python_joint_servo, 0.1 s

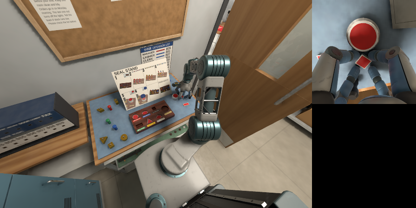R joints 76 -49 28 103 0 49 34, 454 -338 31, 0 0 -100, 50 -87 0, 34, tips 0 -26 157, 26 0 157, 0 26 158, -26 0 158. Torso joints 529. Base. Head -26 52. Camera 7 130 694, 55 -27 -79, -44 -90 0
arm.servo_j([1.325, -0.861, 0.495, 1.796, -0.002, 0.848, 0.585])
arm.gripper.move(0.034)
arm.move_thumb(0.000, -0.026, 0.157)
arm.move_index(0.026, 0.000, 0.157)
arm.move_middle(0.000, 0.026, 0.158)
arm.move_ring(-0.026, 0.000, 0.158)
torso.move(0.529)
base.move(0.000, 0.000, 0.000)
head.move(-0.453, 0.911)

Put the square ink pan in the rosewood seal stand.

arm.gripper.move(0.023)
arm.move_thumb(0.000, -0.021, 0.157)
arm.move_index(0.021, 0.000, 0.157)
arm.move_middle(0.000, 0.021, 0.158)
arm.move_ring(-0.020, 0.000, 0.158)
